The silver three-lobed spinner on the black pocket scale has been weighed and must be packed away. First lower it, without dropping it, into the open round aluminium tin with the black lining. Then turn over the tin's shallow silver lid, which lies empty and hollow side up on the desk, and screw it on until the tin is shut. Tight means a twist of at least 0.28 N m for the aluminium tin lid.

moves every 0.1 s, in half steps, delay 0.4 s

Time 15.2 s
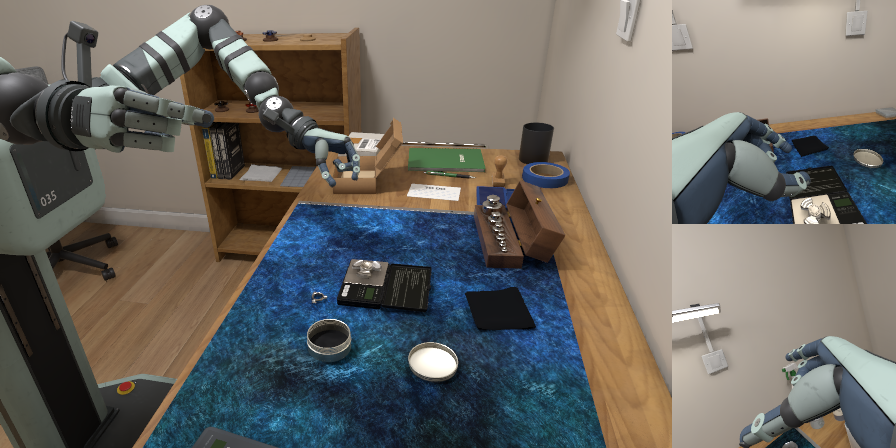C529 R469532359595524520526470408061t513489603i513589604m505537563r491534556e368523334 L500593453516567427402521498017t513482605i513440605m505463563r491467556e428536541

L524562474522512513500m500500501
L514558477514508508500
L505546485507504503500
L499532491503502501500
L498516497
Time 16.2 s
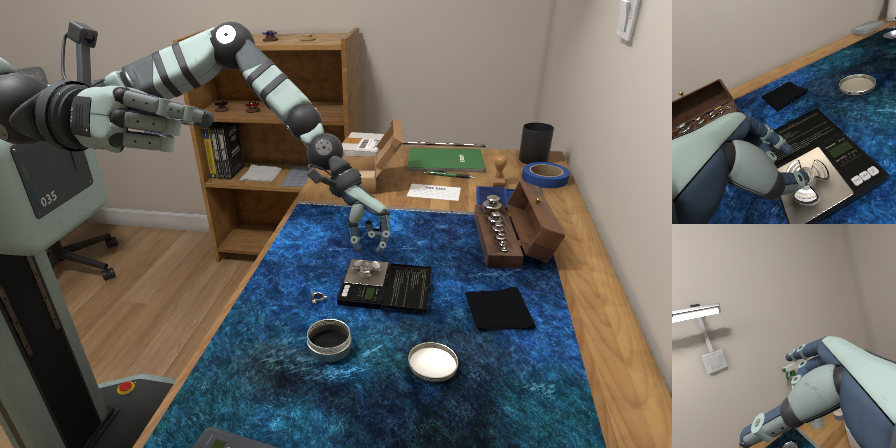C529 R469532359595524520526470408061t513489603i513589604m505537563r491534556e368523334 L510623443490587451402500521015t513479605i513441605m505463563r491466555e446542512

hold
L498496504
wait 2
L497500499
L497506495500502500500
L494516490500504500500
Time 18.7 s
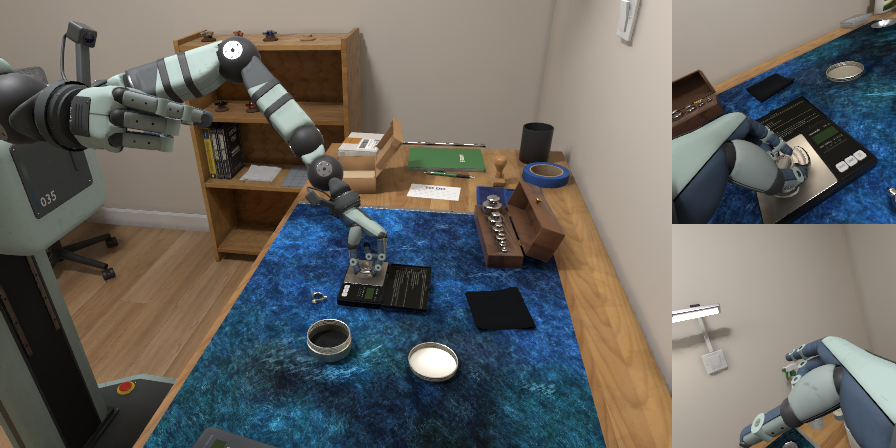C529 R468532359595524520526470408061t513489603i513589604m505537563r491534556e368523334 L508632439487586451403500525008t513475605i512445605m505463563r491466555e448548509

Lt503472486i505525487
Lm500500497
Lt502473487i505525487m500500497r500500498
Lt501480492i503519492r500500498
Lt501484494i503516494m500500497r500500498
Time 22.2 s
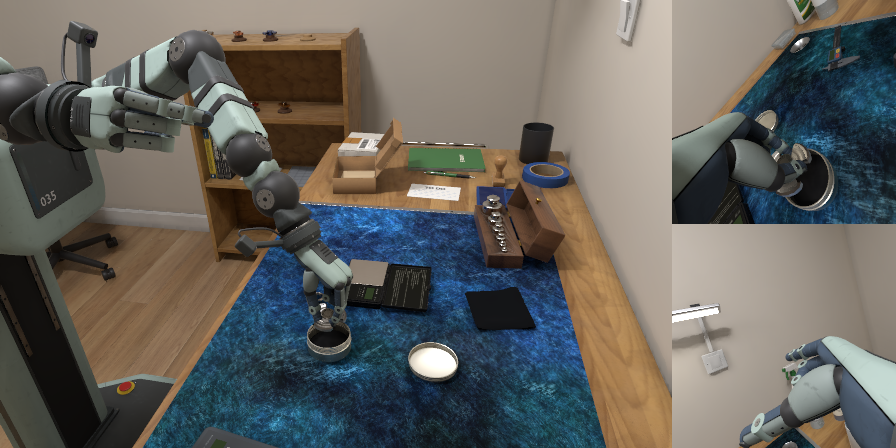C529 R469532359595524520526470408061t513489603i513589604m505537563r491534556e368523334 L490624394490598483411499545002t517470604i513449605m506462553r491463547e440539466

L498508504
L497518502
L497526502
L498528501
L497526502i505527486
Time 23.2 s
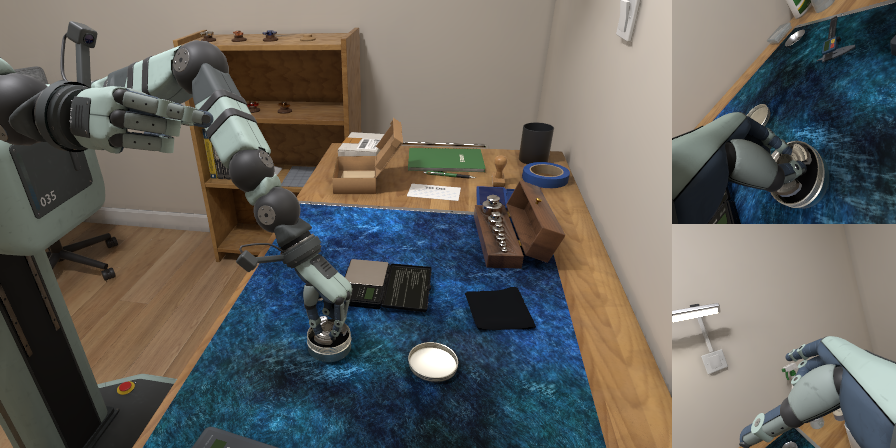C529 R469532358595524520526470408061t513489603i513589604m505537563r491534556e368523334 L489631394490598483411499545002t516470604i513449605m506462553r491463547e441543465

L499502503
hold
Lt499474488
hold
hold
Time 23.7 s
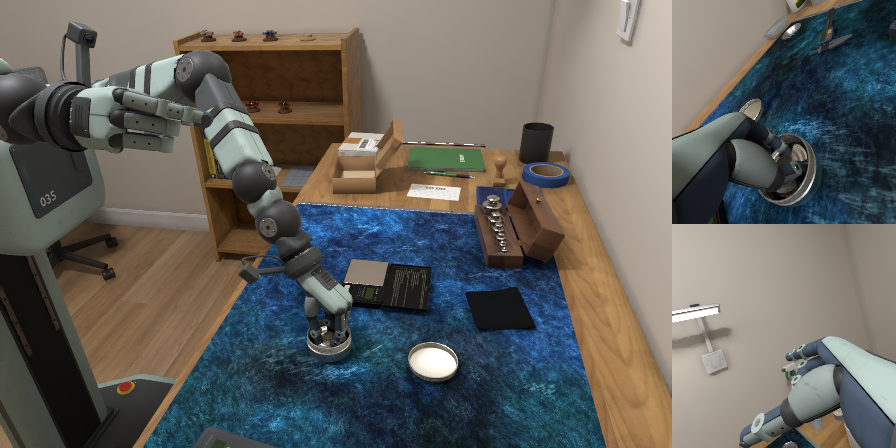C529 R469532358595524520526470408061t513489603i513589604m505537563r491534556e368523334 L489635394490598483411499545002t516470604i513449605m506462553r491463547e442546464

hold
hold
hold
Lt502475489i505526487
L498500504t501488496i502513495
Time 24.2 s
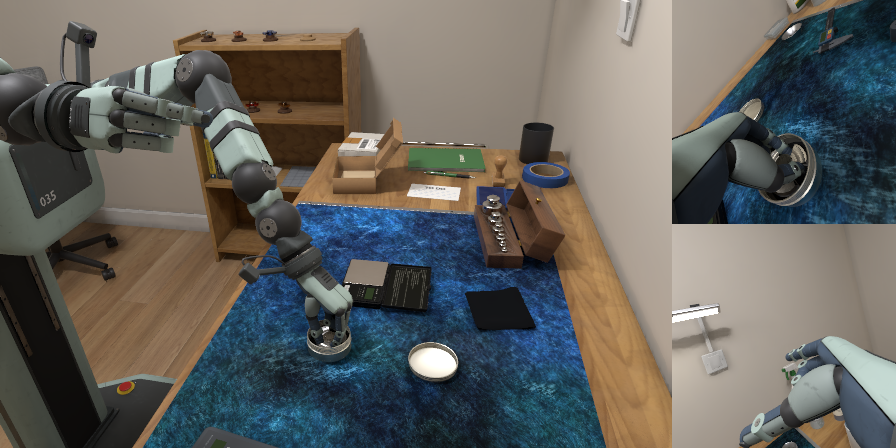C529 R468532358595524520526470408061t513489603i513589604m505537563r491534556e368523334 L489635394491598482411500545002t514470604i513449605m506462553r491463547e442546464

Lt501500500i500500501
Lt500501500i500499500
hold
Lt500500499i500500499
L498500501t500501499i500499499
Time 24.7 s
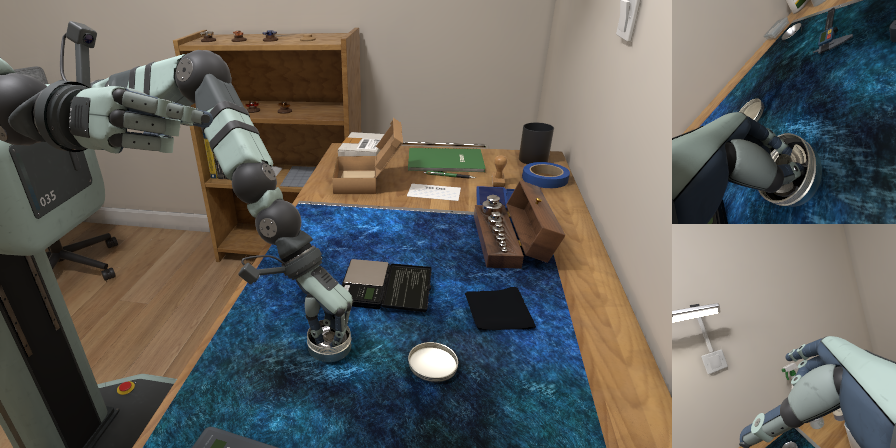C529 R468532358595524520526470408061t513489603i513589604m505537563r491534556e368523334 L489635394491598482411500545003t513471604i513449605m506462553r491463547e442546464

Lt500505500i500495500m500500501r500500501
Lt499506500m500502503r500501504
Lt499506500i499495500m500503505r500502505
Lt499505500i499496500m500501506r500502506
R503506505 L498498501m500500505r500502505
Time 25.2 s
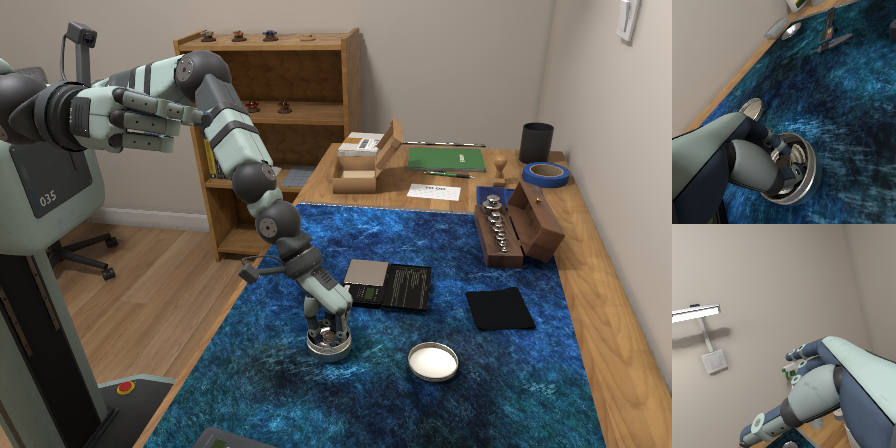C529 R469532358595524520526470408061t513489603i513589604m505537563r491534556e368523334 L489636394491598483411499545007t513473604i513446605m506462553r491463547e442546464

R510516508499498503500 L498494501t499506501
R522534513501496509500 L499484503m500499503
R535554519501496513500 L498472501498500501500t499507501i499494500m500500502
R544568522499496514500 L498460504t500504500i500495500
R547574523498494515500 L499450510497498502500t501500500i501500500
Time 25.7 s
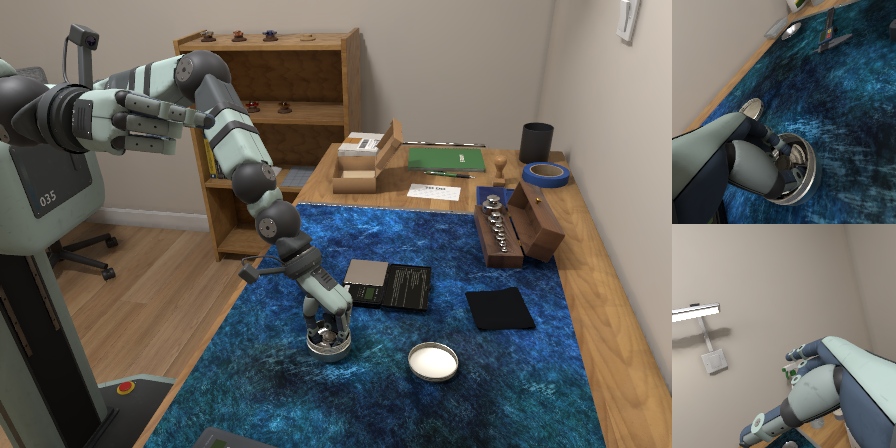C529 R469533359595524520527470408061t513489603i513589604m505537563r491534556e369523334 L489636394490598483411499545010t513476604i513444605m506464560r491466554e442546464

R547574523499492517500 L500448519489494505500t501498500i501503500
R547574523500494516500 L497452530482490509500
R548576525500494516500 L495456538476486510500
R549576526500494516500 L497460544472484512500
R548574525500494516500e553530517 L495462545471486513500e515494587
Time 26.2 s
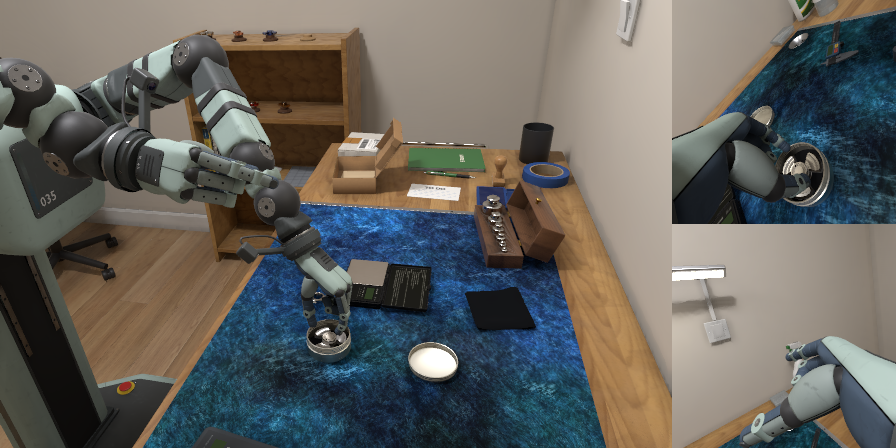C529 R481550363590537524535474410061t513489603i513589604m505537563r491534556e378524336 L489626395489597480410499544019t512482605i513438605m506464562r491466555e441541467

R547574523500494516500 L495464545471486513500
R549574522500494516500 L494464544469484514500
R549576522499492517500 L494464544469484514500
R547576523499492517500 L494464544471484513500
R547574523500494516500 L494464544471484513500
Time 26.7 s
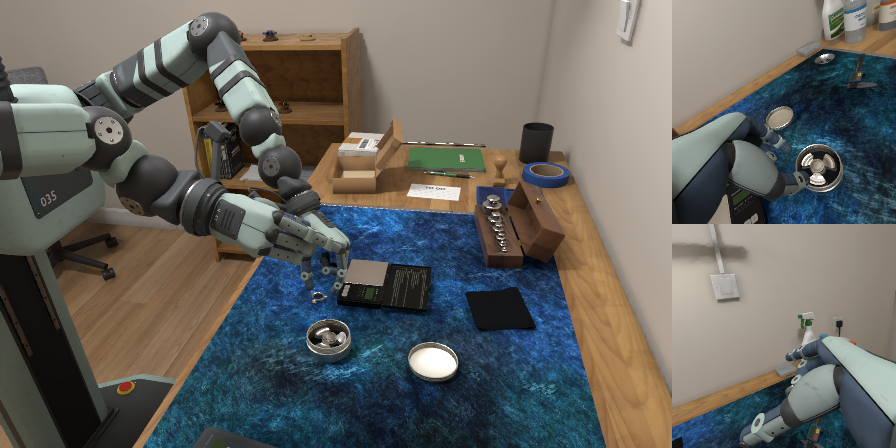C529 R494572369582550529543481412061t513489603i513589604m505537563r491534556e393530341 L489614405484588456405499532015t513480605i513441605m506464562r491466555e444534486

R549574522500494516500 L494464544471484513500
R550574524500494516500 L496464543471484513500
R549574522499494514500 L493464542471484513500
R548576520499494514500 L493464542471484513500
R548574520500494516500 L493464542470484512500
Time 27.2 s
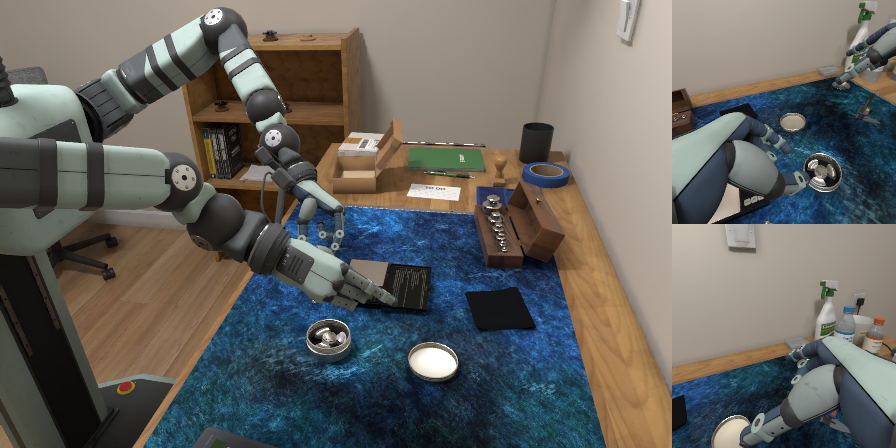C529 R508593375571562534551488415061t513489603i513589604m505537563r491534556e407538349 L488604416482570430402493518015t513480605i513441605m506464562r491466555e443534508

R546572521500496516500 L495464541470484512500
R539568521500496512500 L493466539472486512500
R530560519500496507500 L494468536472486512500
R518544510 L494472529477488509500
R509528506 L494480520485492507500
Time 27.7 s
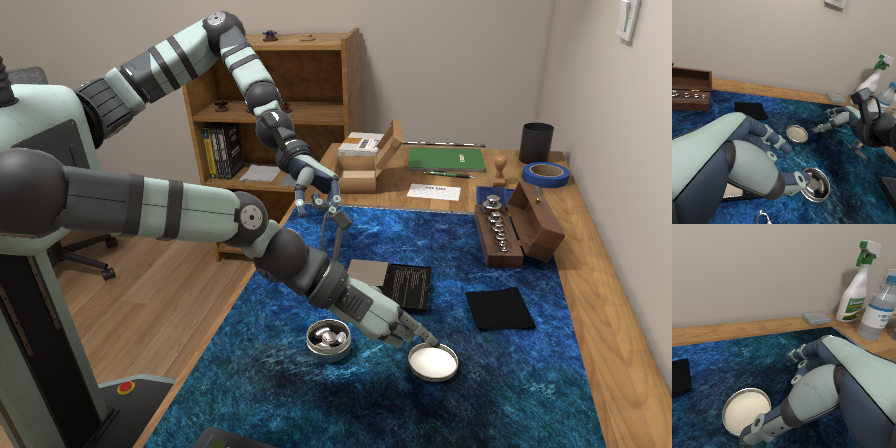C529 R522615380558572538557497418061t513489603i513589604m505537563r491534556e420550361 L488593427488545412401484505015t513480605i513441605m506464562r491466555e439538527

R503514501 L496488509491496505500
L497496502497498502500
hold
hold
R497498499
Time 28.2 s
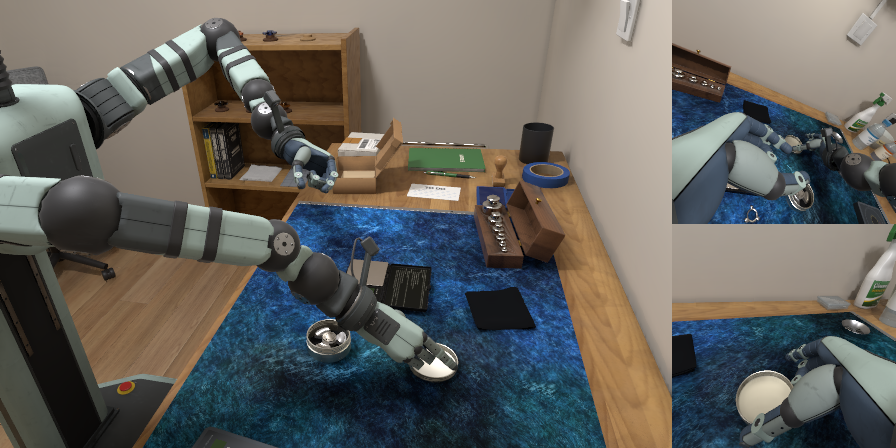C529 R529628384553575539559500419061t513489603i513589604m505537563r491534556e426563373 L487585436494526404403475499015t513480605i513441605m506464562r491466555e433542539

hold
hold
L498498497
L497498495
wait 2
R497500499
R502508499
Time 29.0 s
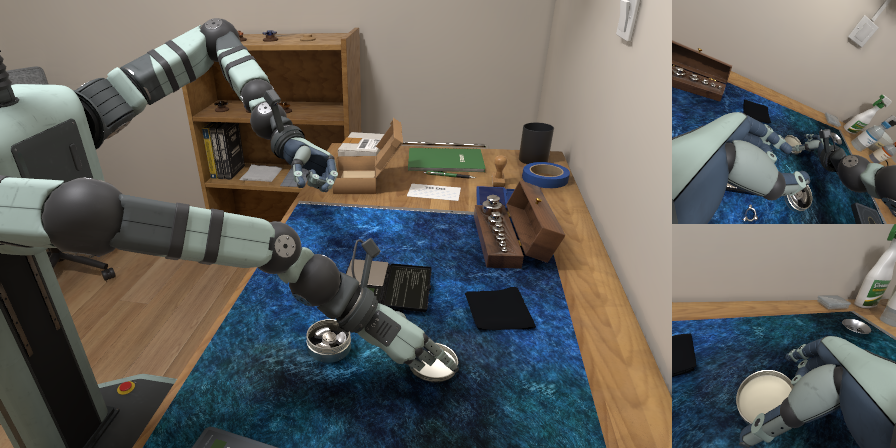C529 R529628384553575538559499419061t513489603i513589604m505537563r491534556e426564374 L487585435495525403403475499015t513480605i513441605m506464562r491466555e432543540

R505518501
R507526503
R505530501
R502524499
R497516499
hold
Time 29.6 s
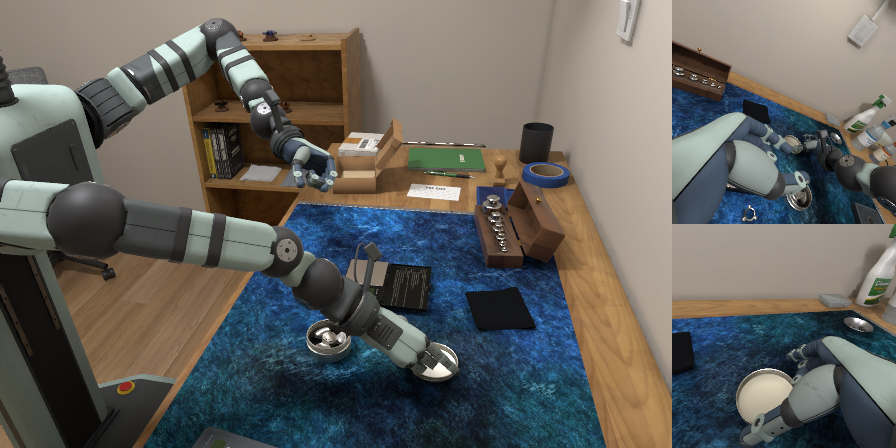C529 R530631384553575538559499419061t513489603i513589604m505537563r491534556e427567375 L487585435495525403403475499015t513480605i513441605m506464562r491466555e433543539

hold
Rt500502500i500499500
Rt499505501i499495501
Rt499508501i499492501
Rt499509501i500491501
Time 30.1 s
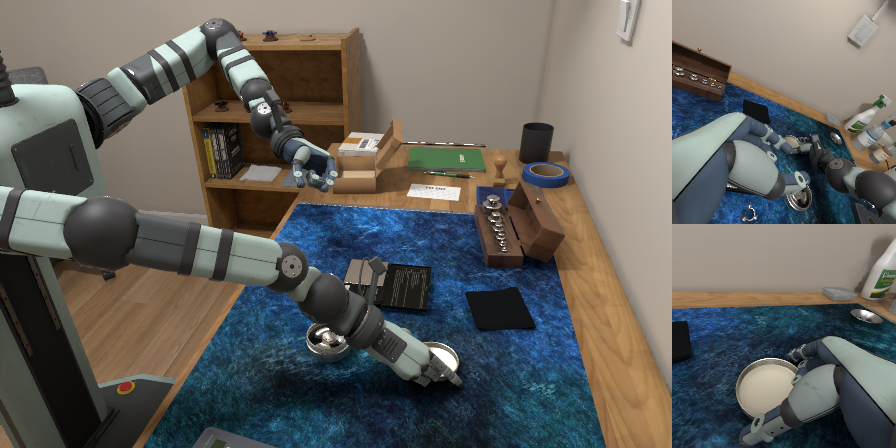C529 R531636384553575538559499419061t513489603i513589604m505537563r491534556e427572378 L487585435495525403403475499015t513480605i513441605m506464562r491466555e433543539

Rt499508501i500492501
Rt499507500i500493500
Rt499504500i500497500
Rt499506501i500494501m500500499
Rt499510501i500489501m500500497r500500498
Rt499513501i500486501
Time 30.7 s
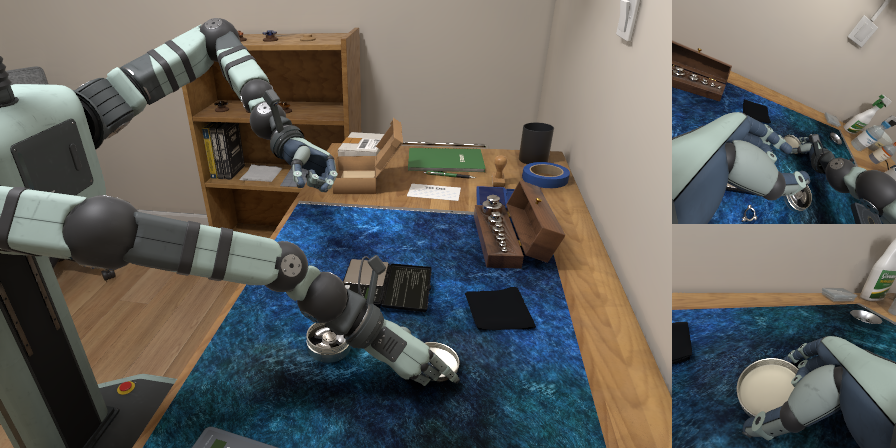C529 R531636384554575538559499419049t514497604i513581605m505537563r491534556e427572378 L487585435495525403403475499015t513480605i513441605m506464562r491466555e433543539

Rm500500497r500500497
Rt499514501i500486501m500500497
Rr500500498
Rm500500497r500500498
hold
Rm500500497r500500498
R496496500 L498500497
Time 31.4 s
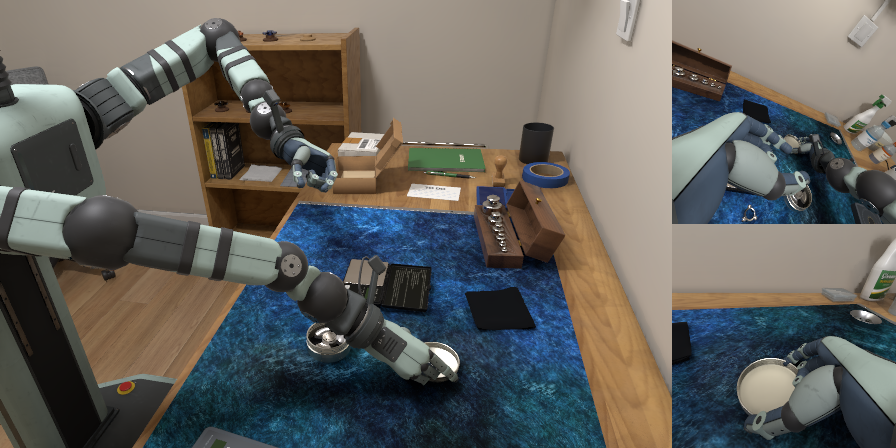C529 R532636384554575538559499419047t514499604i513579605m505537558r491534553e427572378 L487585435495525403403475499015t513480605i513441605m506464562r491466555e433543539

R494486501501502502500m500500498r500501498 L497500495
R491470501509504504500 L498500492
R485458502518504506500m500501498r500501498 L495500489
R480454505525506506500 L496500486
R476454507531508509500 L498502485
R473454509532510511500r500501499 L499502487
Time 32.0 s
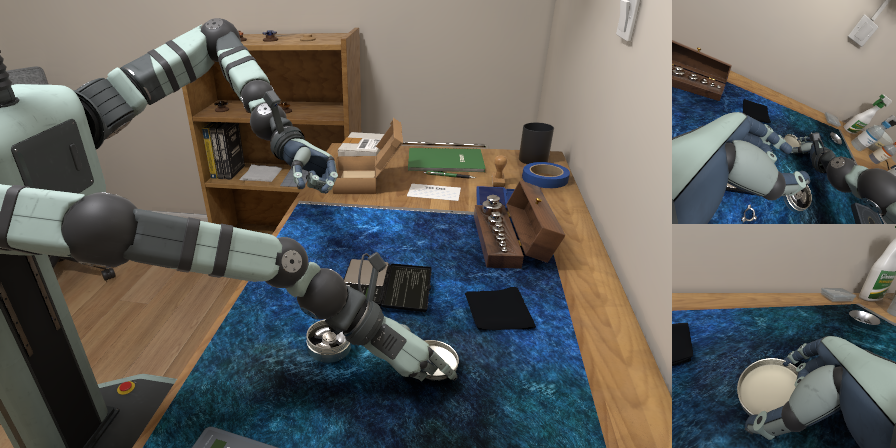C529 R531634385553575539558501419046t513499604i513579605m505537554r491534549e427571378 L487585435495525403403475499015t513480605i513441605m506464562r491466555e433543539

R473454509532510511500 L498502489
R472456512535508511500 L496500490
R472460512535508511500 L496500490
R470468512532508511500 L498502492
R468474513532508511500 L498502492
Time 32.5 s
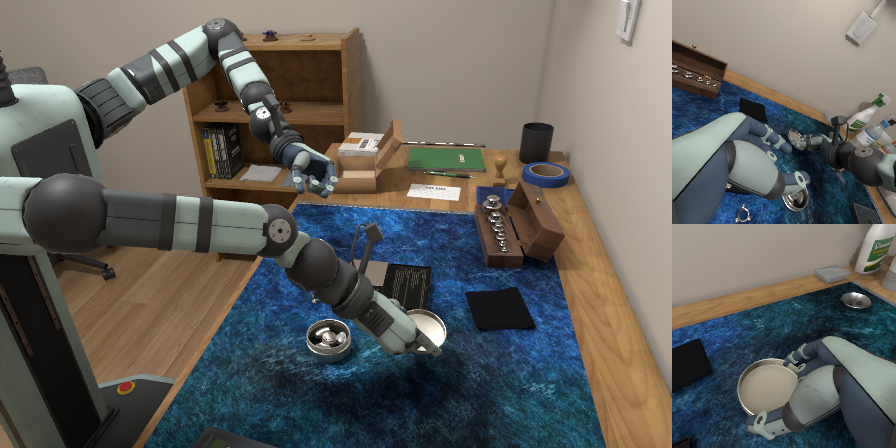C529 R526622388551567554551526418047t513499604i513579605m505538553r491535548e425561369 L487586431495525403403475499015t513480605i513441605m506464562r491466555e435542536

R466480514534510510500 L498500492
R464480515534510510500e483510464 L498500492
R464482515534508510500 L498500492
R467482515534508510500 L496500490
R467480515533508512500 L496500490
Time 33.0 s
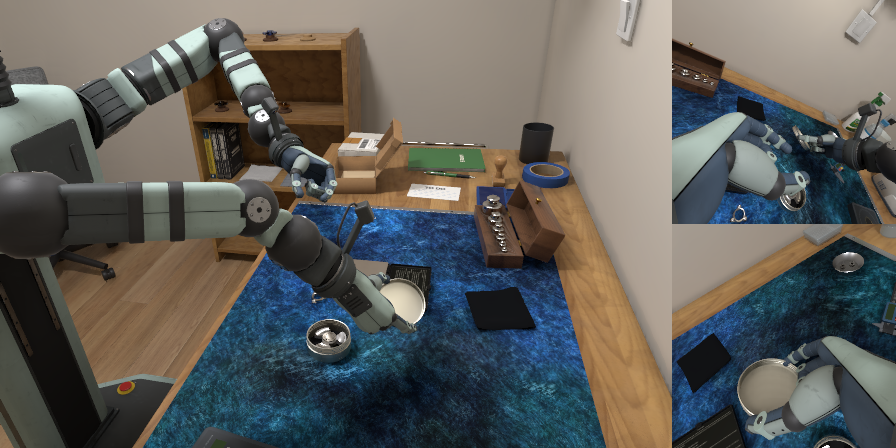C529 R518613392551552569541556428047t513499604i513579605m505538553r491536547e420555360 L487587429495525403403475499015t513480605i513441605m506464562r491466555e436542534

R464480515533508512500 L498502492
R464482517534508510500 L498502492
R465482516534510510500 L498500492
R465482516534508510500 L498500492
R465482516534508510500t502514501 L498500492
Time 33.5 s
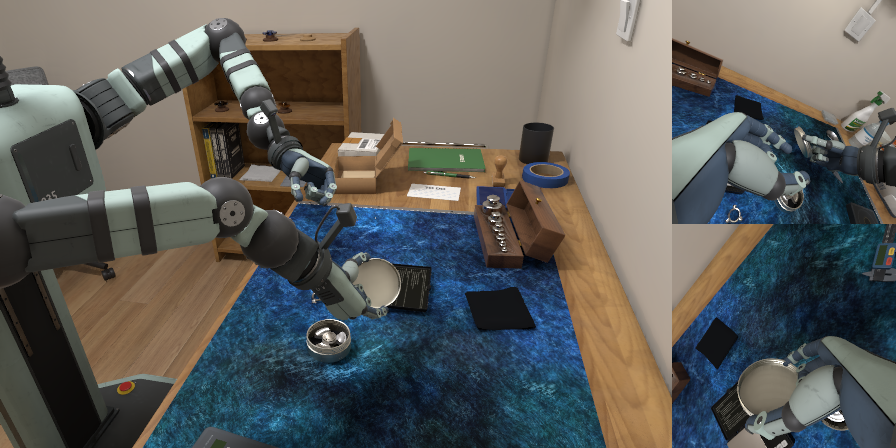C529 R510607396553533578528580447047t513499604i513579605m505538553r491536547e415557350 L487587427495525403403475499015t513480605i513441605m506464562r491466555e437542532

R465482516534508510500 L498500492
R465480516534508510500 L498500492
R464482517532508511500 L498502492
R465482519532510511500 L498500492
R467480518534510510500 L498500492
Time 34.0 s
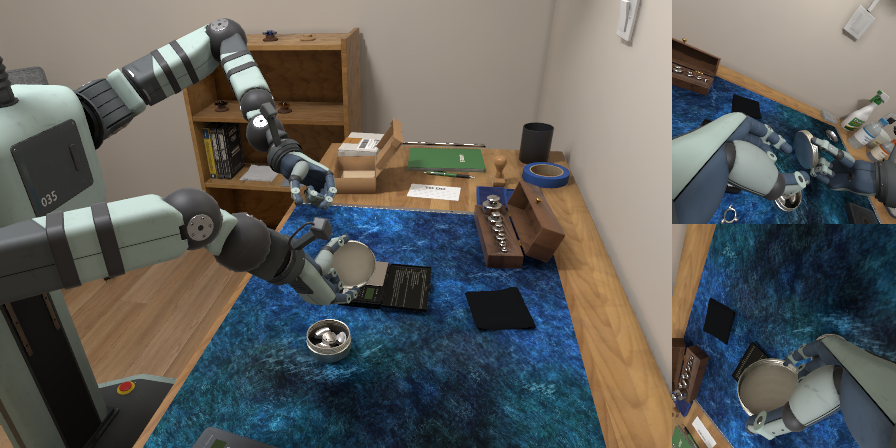C529 R501602401558512581517595474047t513499604i513579605m505538553r491536547e408561341 L487588425495525403403475499015t513480605i513441605m506464562r491466555e438542530

R467480518534508510500 L498500492
R467482518532508511500t499513501 L498500492
R468484517530508510500 L499500494
R477488512522506505500 L498502497
R484490508515504502500 L499500498
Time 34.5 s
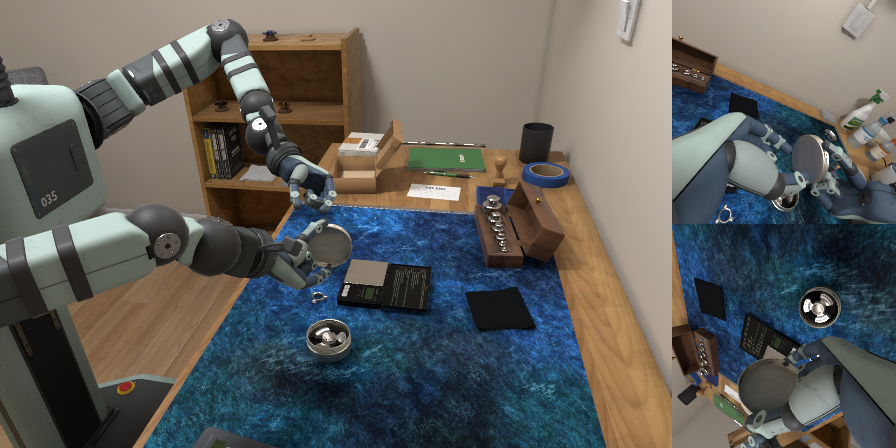C529 R492596406565492576507600504047t514499604i513579605m505538553r491536547e401567335 L486588422495525403403475499015t513480605i513441605m506464562r491466555e439542528

hold
R497498502503500501500
hold
hold
hold
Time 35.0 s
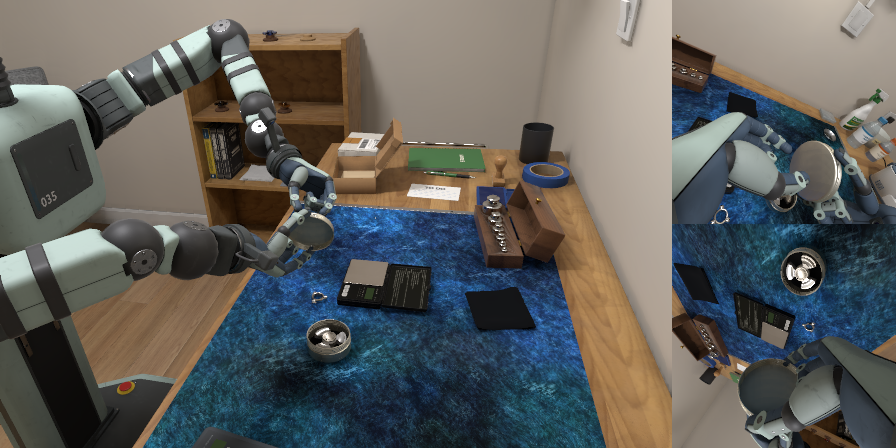C529 R486593409570481569502597525047t513499605i513579605m505538553r491536547e396571331 L487589421495525403403475499015t513480605i513441605m506464562r491466555e440542527

hold
R497498502 L497498502
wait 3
R497498499 Li500499501m500500501
Lt500507501i500491502m499499508r500501505
Lt500518501i501482501m498488528r500498522
Lt500526499i503476499m497463540r498476543
Rt501514501 Lt500524498i503480498m498451535r498452542
Li504486497m500462517r498450526
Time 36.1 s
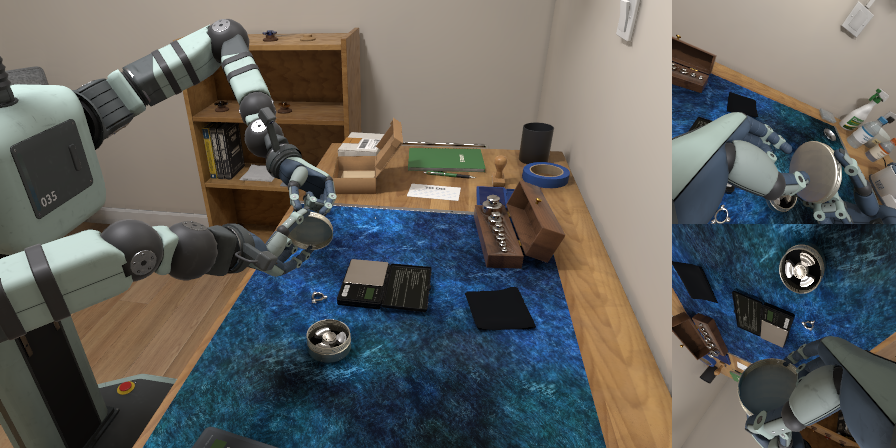C529 R486592409570480569502597526047t513499605i513579605m505538553r491536547e396572331 L486589421495525403403475499016t513480605i513441605m506464562r491466555e440542527

Lm501476502r500467507
Lm501489499r501484499
Lr500491499
Lt500501500m500497500
hold
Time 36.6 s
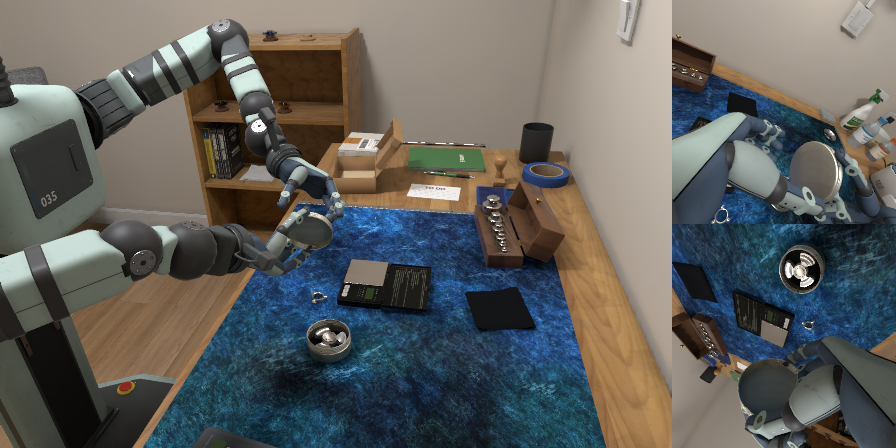C529 R486592409570480569502597526047t513499605i513579605m505538553r491536547e396572331 L486589421495525403403475499079t513508604i516413605m503421606r489429604e440542527

hold
L499502494500502500500
L498504485
L499506475500504500500
L499508468500506500500
L497508469
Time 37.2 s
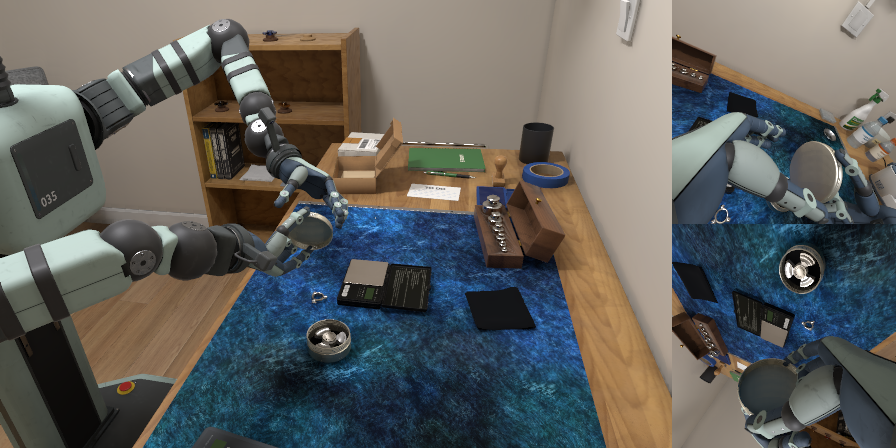C529 R486592409570480569502597526047t513499605i513579605m505538553r491536547e396572331 L486589421495525403403475499081t513511603i518414605m504410605r489410603e440542527

L496506474
L496504482498500501500
L497502488
L499500494
L499500498
